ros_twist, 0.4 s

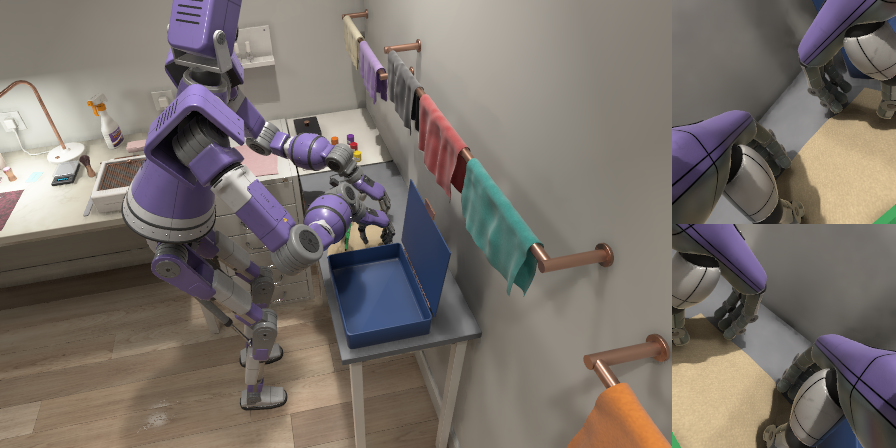R 463 -73 751, -1 0 -100, 100 10 -1, 39, tips 15 20 124, 21 74 125, 4 74 125, -12 75 122. L 483 48 749, 0 0 -100, -91 41 0, 39, tips 15 -20 124, 21 -74 125, 4 -74 126, -12 -74 122. Base. Camera 232 -1137 1757, 8 75 -65, 99 -16 -6

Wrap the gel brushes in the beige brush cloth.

right_twist: {linear: {x: 0.001, y: 0.000, z: -0.007}, angular: {x: 0.00, y: 0.00, z: 0.00}}
right_gripper: {position: 0.039}
right_thumb: {thumb_x: 0.000, thumb_y: 0.000, thumb_z: 0.000}
right_index: {index_x: 0.000, index_y: 0.000, index_z: 0.000}
right_middle: {middle_x: 0.000, middle_y: 0.000, middle_z: 0.000}
right_ring: {ring_x: 0.000, ring_y: 0.000, ring_z: 0.000}
left_twist: {linear: {x: 0.000, y: 0.000, z: -0.002}, angular: {x: 0.00, y: 0.00, z: 0.00}}
left_gripper: {position: 0.039}
left_thumb: {thumb_x: 0.000, thumb_y: 0.000, thumb_z: 0.000}
left_index: {index_x: 0.000, index_y: 0.000, index_z: 0.000}
left_middle: {middle_x: 0.000, middle_y: 0.000, middle_z: 0.000}
left_ring: {ring_x: 0.000, ring_y: 0.000, ring_z: 0.000}
cmd_vel: {linear: {x: 0.000, y: 0.000}, angular: {z: 0.000}}
